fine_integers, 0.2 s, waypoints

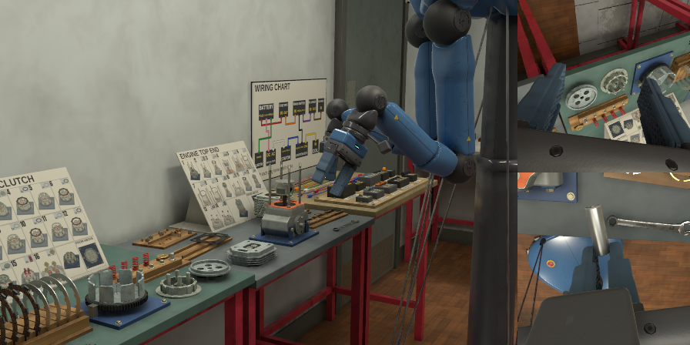R 358 -271 972, 8 -5 -100, -18 -98 3, 13. L 363 388 1067, 44 27 -85, 52 70 49, 70. Base. Camera 350 1913 1349, 11 -98 -17, -99 -11 0
35777,-27122,97152,30856,-2854,1301,1297,36256,38848,106672,9322,25761,6025,7029,0,0,0

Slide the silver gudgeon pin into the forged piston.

36763,-21979,96805,30754,-4430,1586,0,36289,38828,106665,9326,25759,6019,7029,1,-6,3
